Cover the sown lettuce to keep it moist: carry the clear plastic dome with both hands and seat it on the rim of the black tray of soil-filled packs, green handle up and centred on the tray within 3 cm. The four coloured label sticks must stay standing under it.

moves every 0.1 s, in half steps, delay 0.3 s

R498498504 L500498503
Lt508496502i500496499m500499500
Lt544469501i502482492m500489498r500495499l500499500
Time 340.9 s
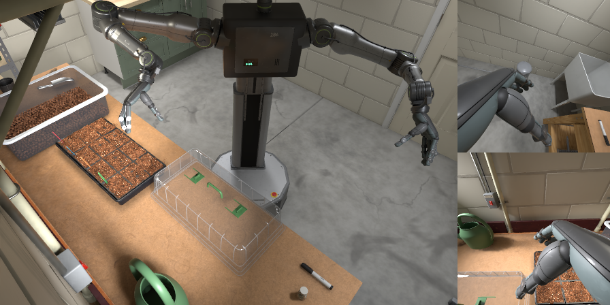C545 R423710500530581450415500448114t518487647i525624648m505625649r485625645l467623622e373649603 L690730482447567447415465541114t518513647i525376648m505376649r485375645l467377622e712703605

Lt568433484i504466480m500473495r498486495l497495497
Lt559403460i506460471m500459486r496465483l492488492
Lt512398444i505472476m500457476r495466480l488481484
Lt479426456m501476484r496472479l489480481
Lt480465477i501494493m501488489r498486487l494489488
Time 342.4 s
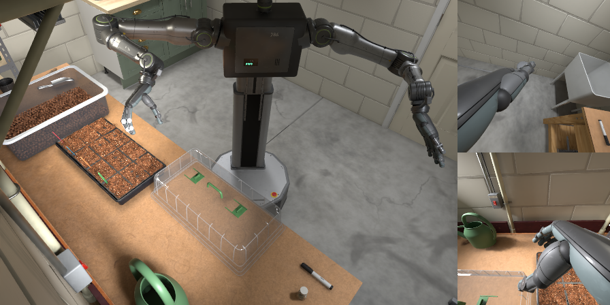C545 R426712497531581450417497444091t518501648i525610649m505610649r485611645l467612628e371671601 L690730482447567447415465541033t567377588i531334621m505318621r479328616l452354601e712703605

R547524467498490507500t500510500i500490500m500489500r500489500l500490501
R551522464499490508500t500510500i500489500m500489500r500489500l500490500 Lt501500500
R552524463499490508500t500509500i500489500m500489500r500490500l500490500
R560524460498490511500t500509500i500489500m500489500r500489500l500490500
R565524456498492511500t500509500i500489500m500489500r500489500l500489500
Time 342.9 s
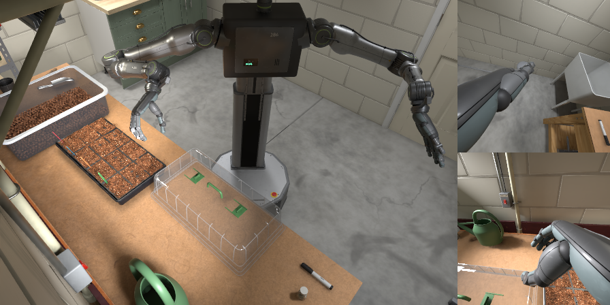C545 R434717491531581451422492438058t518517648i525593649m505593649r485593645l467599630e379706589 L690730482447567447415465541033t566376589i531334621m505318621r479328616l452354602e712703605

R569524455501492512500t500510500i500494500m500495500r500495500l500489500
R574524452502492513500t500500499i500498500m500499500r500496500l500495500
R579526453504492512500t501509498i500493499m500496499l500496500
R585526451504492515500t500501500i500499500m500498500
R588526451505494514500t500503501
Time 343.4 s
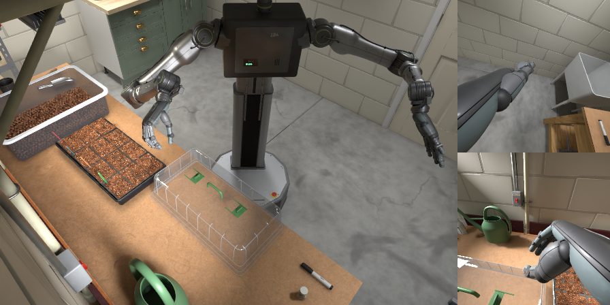C545 R446722482528584453427487433033t518530648i525580649m505581649r485581645l467584630e401735571 L690730482447567447415465541033t567376589i531334621m505318621r479328616l452354602e712703605

R591526449506494515500t500502500i500499500m500499500
R596528448509494516500t500501500i500501500m500501500
R600532447512496516500
R605538446518498517500m500501500
R607546446523502518500
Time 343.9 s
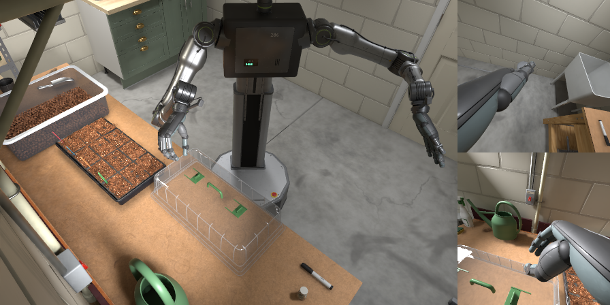C545 R463727472522588457432483429026t518534648i525577649m505578649r485579645l467582630e437753555 L690730482447567447415465541033t567376589i531334621m505318621r479328616l452354602e712703605

R610554447530504520500
R607558449534506519500
R591554458532504519500
R569544468525504514500
R540528483514502509500
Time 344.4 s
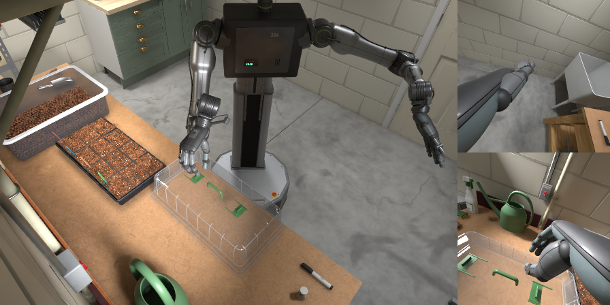C545 R484737462511596473433487427028t518533648i525579649m505579649r485579645l467582630e477757546 L690730482447567447415465541033t567376589i531334621m505318621r479328616l452354602e712703605

R517512492508502504500
hold
hold
hold
hold
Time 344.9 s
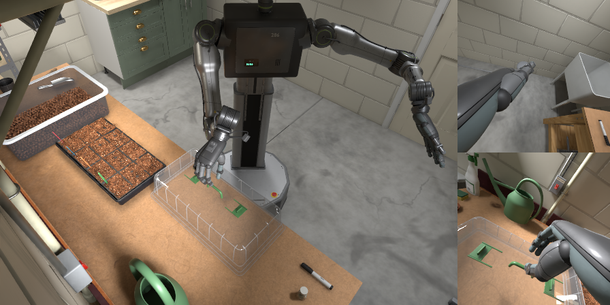C545 R493743458504599484433491427028t518533648i525579649m505579649r485579645l467582630e491754543 L690730482447567447415465541033t567376589i531334621m505318621r479328616l452354602e713703605

hold
hold
R495498504
hold
R495498504
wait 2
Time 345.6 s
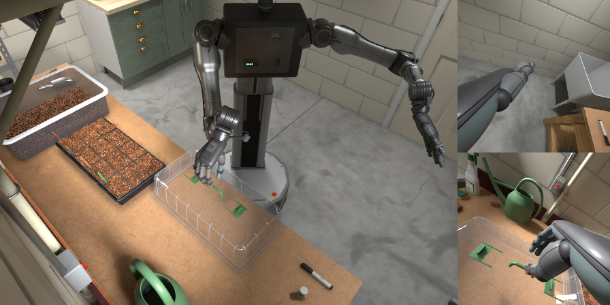C545 R493743458504599484432491427028t518533648i525579649m505579649r485579645l467582630e491754543 L690730482447567447415465541033t567376589i531334621m505318621r479328616l452354602e712703605

R497512502
R498526501
R498540501
R500544500
R499550498
R499552498
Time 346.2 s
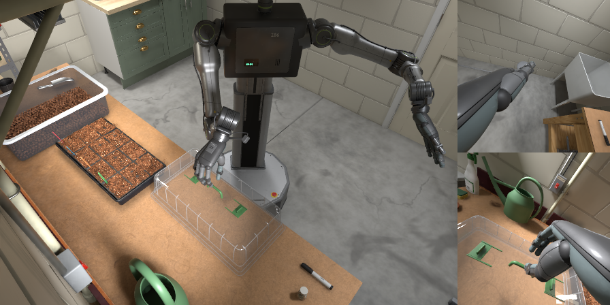C545 R493746458504599484432491427028t518533648i525579649m505579649r485579645l467582630e491755545 L690730482447567447415465541033t567376589i531334621m505318621r479328616l452354602e712703605

R499550498
R497540500t500501500i500498500m500498500r500498500l500498500
R498524501t500505500i500495500m500495500r500495500l500495500
R498512501i500495500r500495500l500495500
Ri500494500m500495500r500495500l500495500
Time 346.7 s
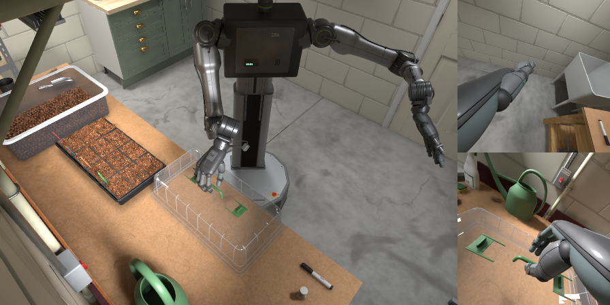C545 R493755457504599484432491427027t518533648i525578649m505579649r485579645l467581630e492759550 L690730482447567447415465541033t567376589i531334621m505318621r479328616l452354602e712703605

Rt499499500i500494500m500495500r500495500l500495500
Ri500494500m500495500r500495500l500495500
Ri500494500m500495500r500495500l500495500
Rt500499500i500494500m500495500r500495500l501495500
Ri500494500m500495500r500495500l501495500
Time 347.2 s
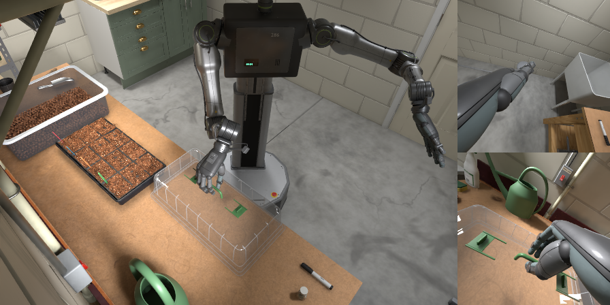C545 R493757457504599484432491427016t518536648i525569650m505570649r485570645l467573630e492759551 L690730482447567447415465541033t567376589i531334621m505318621r479328616l452354602e712703605

Ri500495500m500495500r500495500l500495500
Rm500495500r500495500l500495500
Rt500506499i500496498m500499499r500497500l500497500
Rt501511498i500494498m500499499r500495500l500495500
Rt501516496i499493497m500499498l500496500
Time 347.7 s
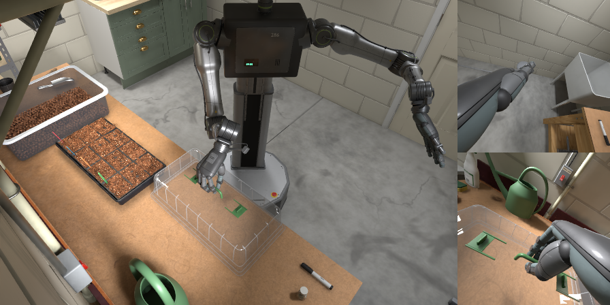C545 R493757457504599484432491427010t518535648i525562650m505563649r485563645l467565630e492759551 L690730482447567447415465541033t567376589i531334621m505318621r479328616l452354602e712703605

R498498501i499492497r500497499
R506498495t501515496i499490496m500497499r501495498
R516496485
R532496473
R544496462
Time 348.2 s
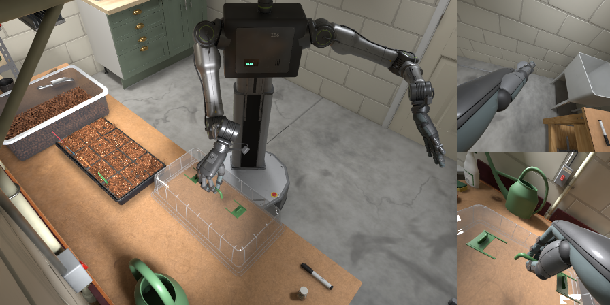C545 R493757457504599484432491427004t518539648i525561649m505562648r485560645l467560630e492759551 L690730482447567447415465541033t567376589i531334621m505318621r479328616l452354602e712703605

R557498449
R565496441
R570498437
R571498439
R563496445
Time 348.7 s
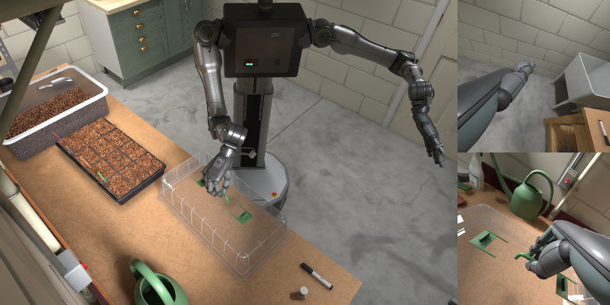C545 R502757449504599485432491427004t518539648i525561649m505561648r485559645l467560630e498754546 L690730482447567447415465541033t567376589i531334621m505318621r479328616l452354602e712703605

R552496453
R541496464
R531496474t500511497i499492497m500499500r500498499
R518496484t500504499i500497499r500499500
R510496493t500499500i500501500m500501500r500501500
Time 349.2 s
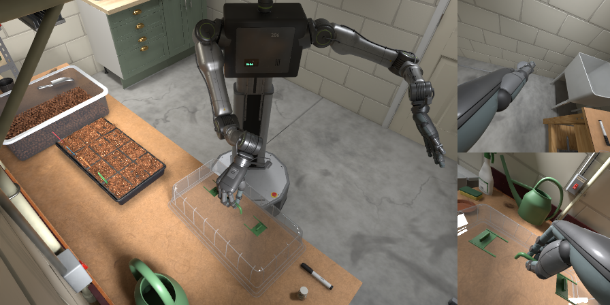C545 R514757438504599485432492427004t518539648i525561649m505561648r485559645l467560630e505746539 L690730482447567447415465541033t567376589i531334621m505318621r479328616l452354602e712703605

R502496499l500501500
Ri500501500m500501500r500501500l500502500
Rt500499500i500501500m500502500r500501500
Rt500497500i500503500m500503500r500503500l500504500
Rt500494499i500509499m500509500r500508500l500506500
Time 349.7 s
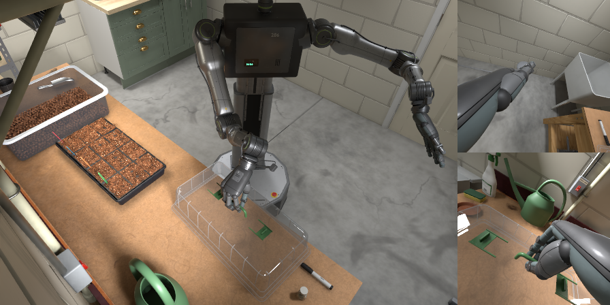C545 R517757435504599484432491427007t518537648i525563650m505562648r485560645l467561630e506744537 L690730482447567447415465541033t567376589i531334621m505318621r479328616l452354602e713703605

Rt500492500i500516501m500514501r501511499l500511500
Ri500513500m500513501r500515500l500513500
Rt500498501r500512500
Rt500501500l500509500
Rt500503500
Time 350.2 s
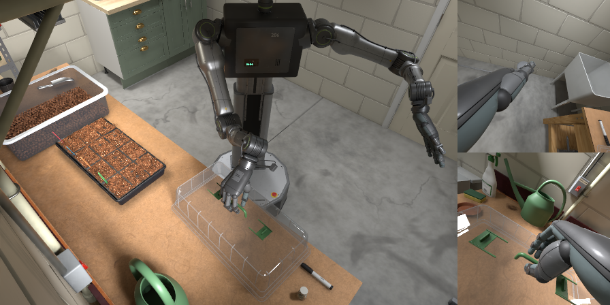C545 R517757435504599484432491427029t518530648i526577650m505576649r486572645l467573630e506744537 L690730482447567447415465541033t567376589i531334621m505318621r479328616l452354602e713703605

Rt500503500
hold
hold
R498494501
R498484504
R498466504
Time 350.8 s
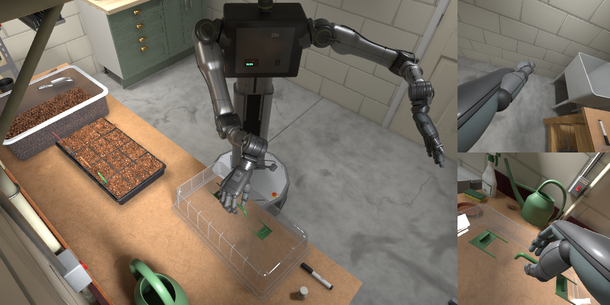C545 R517757435504599484432491427029t518532648i525579649m505579649r485579645l467581630e506744537 L690730482447567447415465541033t567376589i531334621m505318621r479328616l452354602e713703605

R496436508
R488412511t500499500i499501500m500501500r500501500l500502500
R446412521503500498500t500496500i499504500m500505500r500505500l500505500
R398428527504498495500t500492500i500508500m500508500r500508500l500508500
R353452534505496494500t500490500i500510500m500510500r500510500l500510500
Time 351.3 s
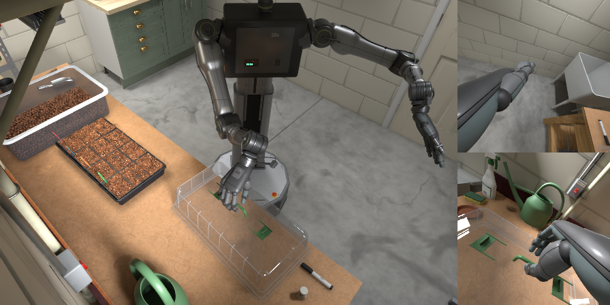C545 R517750436504599484432491427029t518532648i525579649m505579649r485579645l467582630e506742535 L690730482447567447415465541033t567376589i531334621m505318621r479328616l452354602e713703605

R331470535505496494500t500489500i500511500m500511500r500511500l500510500
R322484537506496495500t500489500i500511500m500511500r500511499l500511500
R322492537506496498500t500489500i500511500m500511500r500511499l501510500
R325500537507496500500t500489500i500511500m500511500r500511500l500511499
R325502537t500488500i500511500m500511500r500511500l501507499
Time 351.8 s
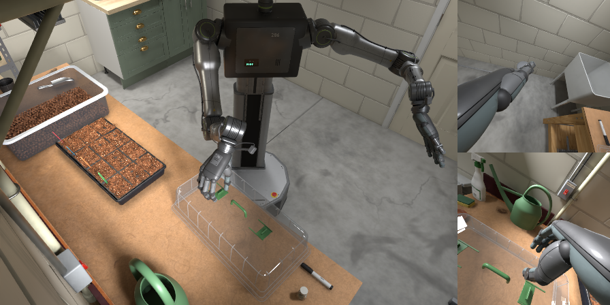C545 R492740441508599487434495425057t518518648i525593649m505593649r485594645l467596630e483743531 L690730482447566447416465541033t567376589i531334621m505318621r479328616l452354602e713703605

R325504540507500500500t500488500i500511500m500511500r500511500l500507498
R324506545510500500500t500488500i500511500m500511500r500511500l500507498
R326504549511502502500t500489500i500510500m500511500r500511500l500508497
R327504553514502502500t500490499i500510499m500511500r500510500l500510496
R329502556514504502500t500491499i500506500m500510500r500509500l500509495
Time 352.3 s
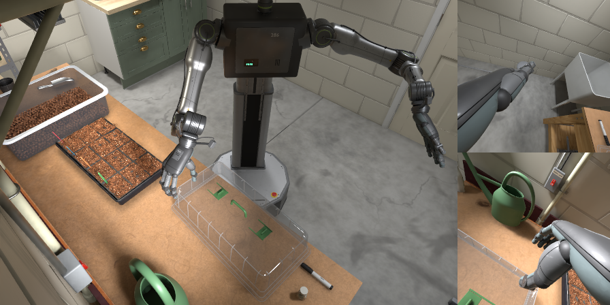C545 R458741449509599491435499424093t518500649i525612650m505611649r485612645l467611628e448742536 L690730482447566447415465541033t567376589i531334621m505318621r479328616l452354602e713702605

R330500561516504501500i500505500r500506500l499508496
R333500564516506501500i500503499
R332500567516506501500l499504498
R335500570516506501500t500499500r500501500
R336500571516506501500
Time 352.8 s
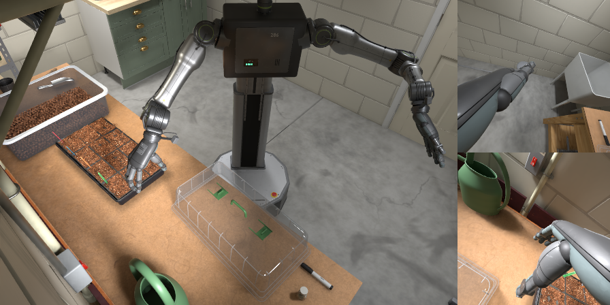C545 R425742459508600501433506426114t518488647i525622649m504624649r485625645l467621623e416733548 L690730482447566447415465541033t567376589i531334621m505318621r479328616l452354602e713703605

R337498576517506500500
R339498579516506501500
R341500582514506499500
R344502585514508499500
R346506589514508499500
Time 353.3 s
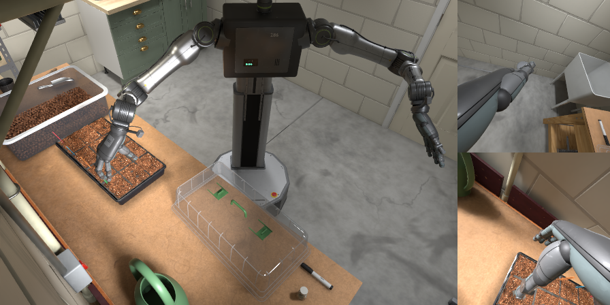C545 R393742473508599512431514429114t518487647i525619650m504624649r485626645l467623622e393717565 L690730482447567447415465541033t567376589i531334621m505318621r479328616l452354602e713703605

R348508595514508499500
R352514599514508499500
R357520603513508498500
R368526604513508498500
R382530602512508496500
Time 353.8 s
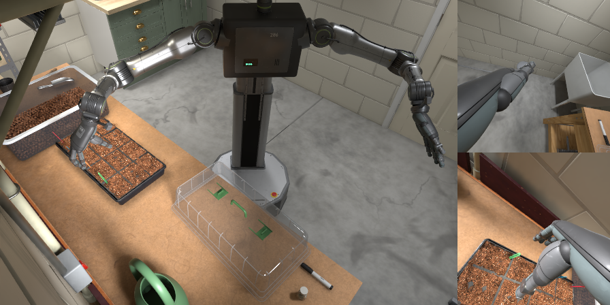C545 R363744491510597522428522435114t518487647i525619650m504624649r485626645l467623622e379702582 L690730482447567447415465541033t567376589i531334621m505318621r479328616l452354602e712703605

R406530591510506497500
R430528573509504498500
R458518547506502498500
hold
hold
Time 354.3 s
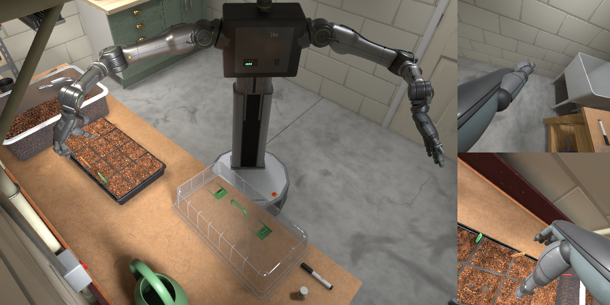C545 R341750510514595529425529440114t518487647i525619650m504624649r485626645l467623622e374693594 L689730482447567447415465541033t567376589i531334621m505318621r479328616l452354602e712703605

R501498504
hold
hold
hold
hold
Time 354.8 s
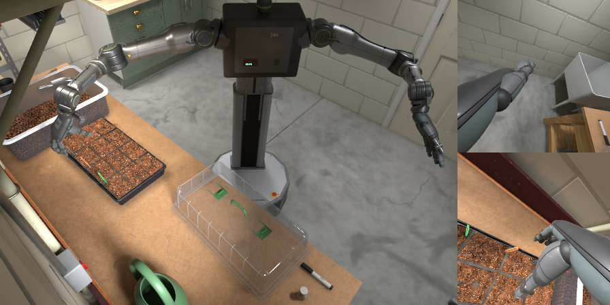C545 R339751512515594530425531441114t518487647i525619650m504624649r485626645l467623622e374692595 L689730482447567447415465541033t567376589i531334621m505318621r479328616l452354602e712703605

R502498503
R505498504
hold
hold
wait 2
R502514503502500503500
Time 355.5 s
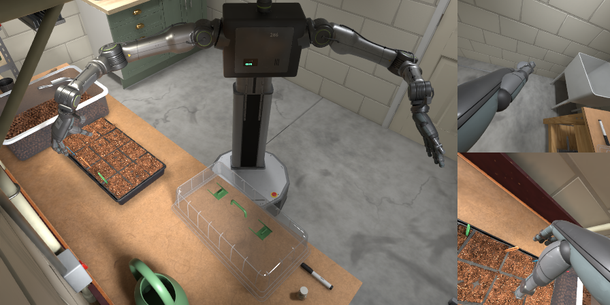C545 R339751513515594530425531441114t518487647i525619650m504624649r485626645l467623622e374692595 L689730482447567447415465541033t567376589i531334621m505318621r479328616l452354602e712703605

R502534506504500505500
R500564510506498505500
R495586514508496507500
R489600516
R488604517
R486594515
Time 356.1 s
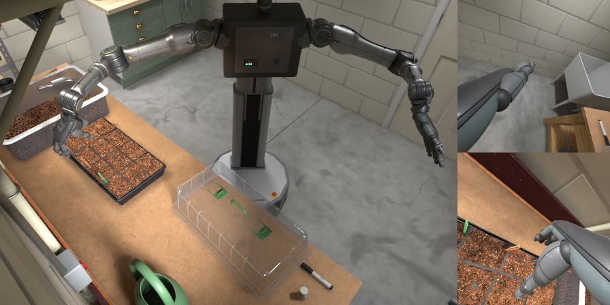C545 R339759514512594533425531441114t518487647i525619650m504624649r485626645l467623622e375698595 L690730482447567447415465541033t567376589i531334621m505318621r479328616l452354602e712703605

R489582516
R492566513
R496552515
R503536518
R511524522
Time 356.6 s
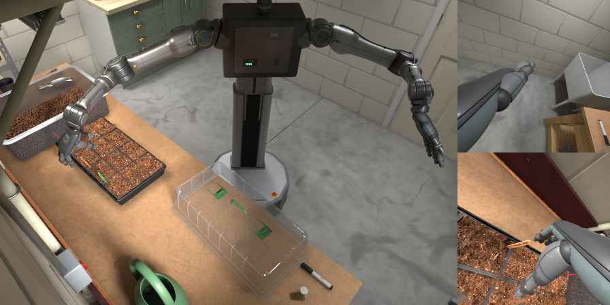C545 R336777516511593535425531441114t518487647i525619650m504624649r485626645l467623622e379710594 L689730482447567447415465541033t567376589i531334621m505318621r479328616l452354602e712703605

R524512525
R535504526500502500500
R550500530
R567500535500504500500i500504499
R585500543500504500500
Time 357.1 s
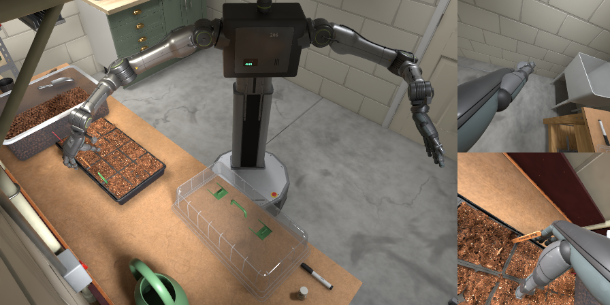C545 R339783520510593534425530441114t518487647i525621649m504624649r485626645l467623622e379712598 L689730482447567447415465541033t567376589i531334621m505318621r479328616l452354602e712703605

R599500551502506499500i501502499
R608500554r501497500
R611500554500506497500i501500500r501496501
R610500552r501496501
R607500549500506497500
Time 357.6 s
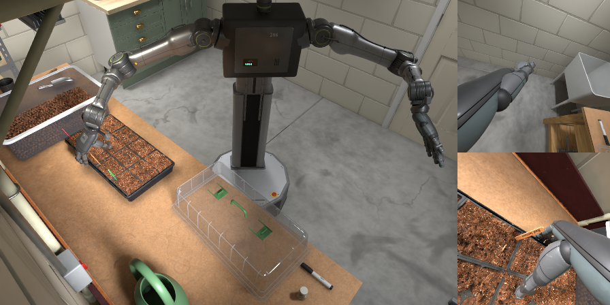C545 R353783527510594534423529443114t518487647i525624648m504625649r485627644l467623622e377710609 L689730482447567447415465541033t567376589i531334621m505318621r479328616l452354602e712703605

R599500545
R589500541502504496500r500495501
R574500535502504496500
R558500527
R535498513r501495501
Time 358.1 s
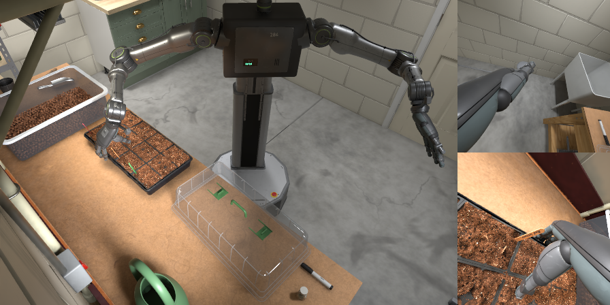C545 R373783536511594533421529446114t518487647i525624648m504625649r485627644l467623622e377709618 L689730482447567447415465541033t567376589i531334621m505318621r479328616l452354602e712703605

R516496501
R499488488r501494502
R490476480
R484458475i500501500
R481438469r500498500
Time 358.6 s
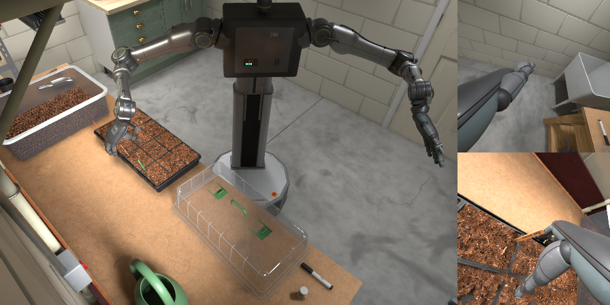C545 R380783538513593534421530447114t518487647i525623649m504625649r485626644l467623622e378711619 L689730482447567447415465541033t567376589i531334621m505318621r479328616l452354602e712703605

R479414458r500503499
R477396450r500504499
R475384444r500504499
R475384444
R479400453
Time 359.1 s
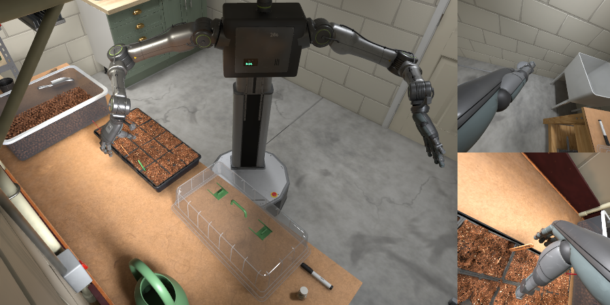C545 R377771531513593534421530447114t518487647i525624648m504625649r485623645l467623622e374702612 L690730482447567447415465541033t567376589i531334621m505318621r479328616l452354602e712703605

R485422466
R491452482
hold
hold
R498496501
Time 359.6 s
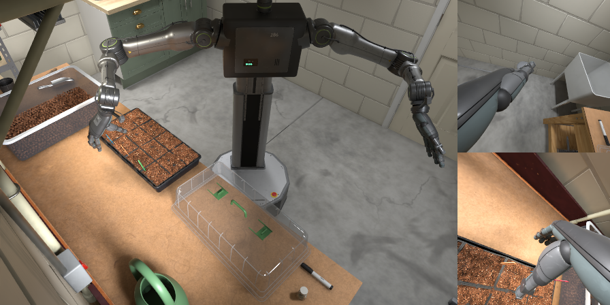C545 R373753522513593534421531447114t518487647i525624648m504625649r485625644l467623622e372690604 L690730482447567447415465541033t567376589i531334621m505318621r479328616l452354602e712703605

hold
hold
hold
hold
hold
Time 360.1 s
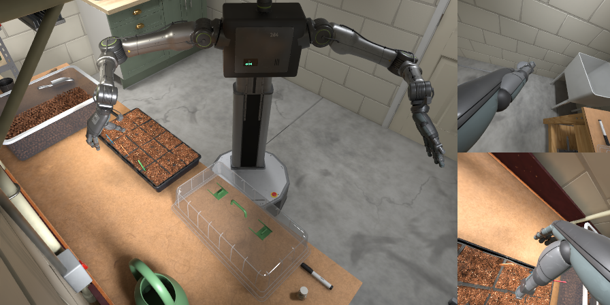C545 R373752522513593534421531447114t518487647i525624648m504625649r485625644l467623622e372690604 L690730482447567447415465541033t567376589i531334621m505318621r479328616l452354602e712703605

R495494496494492505500t500502501i500496501m500498500r500498500l500499501
R489488488487482510500t500505501i500492501m500495500r500494500l500496502
R480484480478466517500t500508501i500490501m500492500r500491500l500494503
R471484474471454522500t500510501i500490500m500490500r500490500l500493504
R466490471465442524500t500510501i500490500m500489500r500490500
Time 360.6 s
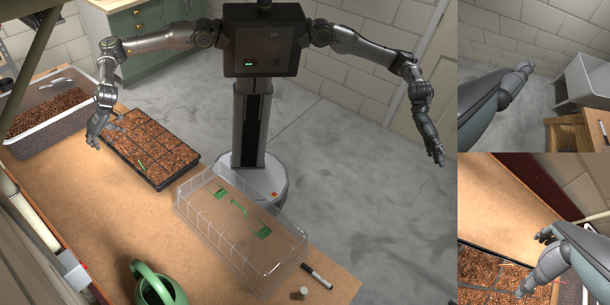C545 R372751521510594532422528444114t518489647i525620649m504623649r485623644l467621623e372688604 L689730482447567447415465541033t567376589i531334621m505318621r479328616l452354602e712703605

R464498469464436525500t500507500i500490500m500489500r500489500l501495502
R467506473464432522500i500490500m500489500r500489500l501494502
R469514479464432519500t500501498i500490500m500489500r500489500l500494502
R470516487468432514500t500505500i500490500m500489500r500489500l499493501
R473518498473432510500t500508500i500489500m500489500r500489500l499494500
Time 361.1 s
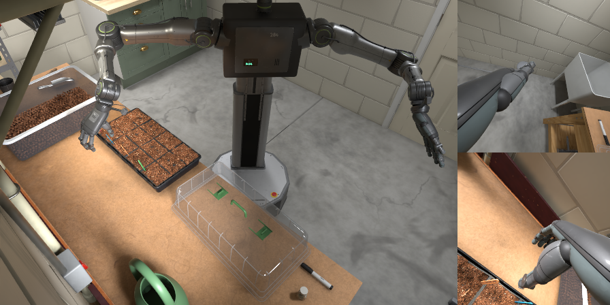C545 R364750514487599511446503416085t518502649i525603650m505606649r485606644l468609629e370672612 L690730482447567447415465541033t567376589i531334621m505318621r479328616l452354602e712703605

R476514508476434505500t500510500i500489500m500489500r500489500l499494499
R476510518480436503500t500510500i500494500m500489500r500489500
R479508528482440499500t500511500i500495500m500495500r500495500l500495499
R484502532486448498500t500511500i500497500m500495500r500496500l500492500
R487496532487458500500t500511500m500498500l500496500
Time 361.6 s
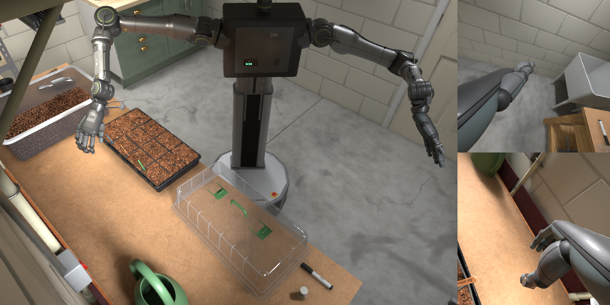C545 R358754511481597485488483402057t518512648i525587650m505588649r485588645l467596630e371659616 L690730482447567447415465541033t567376589i531334621m505318621r479328616l452354602e712703605

R490490530487464500500t500501500i500497500m500498500l500496500e502480503
R493490530487468500500t499500500i500499500l500501500
R493486540486460501500t500502500l500497500
R493478553484450502500i500500499l500497500
R493472570484438505500t500509499i500497499m500498499
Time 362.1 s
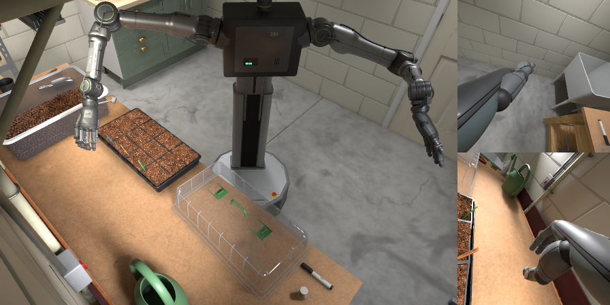C545 R356754516488595472517474405043t518522648i525583650m505584649r486584644l467590630e372656618 L689730482447567447415465541033t567376589i531334621m505318621r479328616l452354602e712703605

R497470585486428505500t500503500i500501500m500500499
R500468596490422507500m500501500
R503468603499418508500m500501500
R508470607503418510500
R510474606508418511500
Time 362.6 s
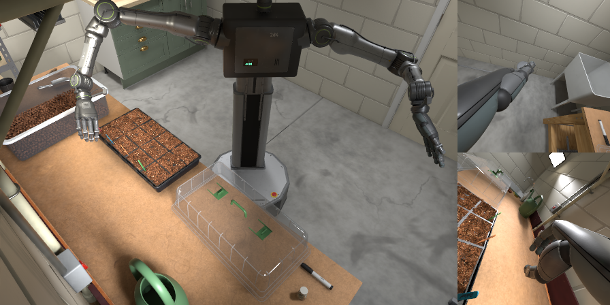C545 R355749527499591459554466423037t518528648i525583649m505583649r486584644l467587630e372653619 L689730482447567447415465541033t567376589i531334621m505318621r479328616l452354602e712703605

R512478606512418513500
R512484606517418512500
R511490604518418514500
R513494603521420514500
R510500600521420514500
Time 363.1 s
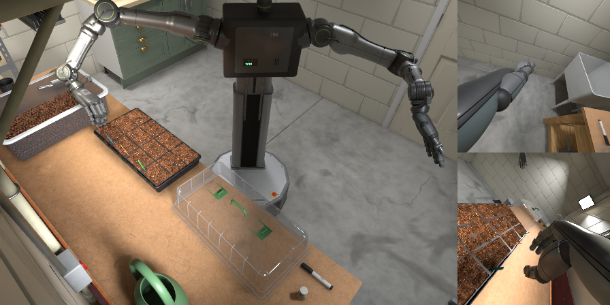C545 R357745547513593465589474463038t518528648i525584649m505584649r486584644l467587630e372653619 L689730482447567447415465541033t567376589i531334621m505318621r479328616l452354602e712703605

R510506600524420515500
R508512597524420515500
R507520595524420515500
R504528592523420518500
R502534589523420518500
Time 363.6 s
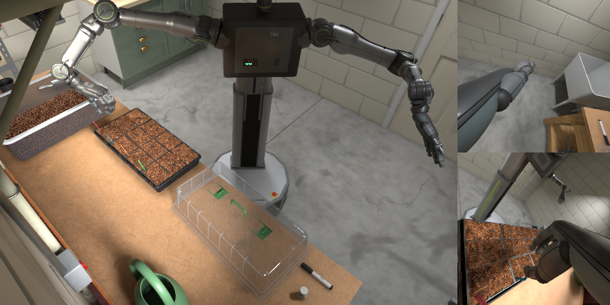C545 R359746567517597485598484512038t518528648i525584649m505584649r486584644l467587630e372654617 L689730482447567447415465541033t567376589i531334621m505318621r479328616l452354602e712703605

R499540588522420519500
R496546588519420518500
R493552588517420520500
R493556588514418519500
R493560588513418520500
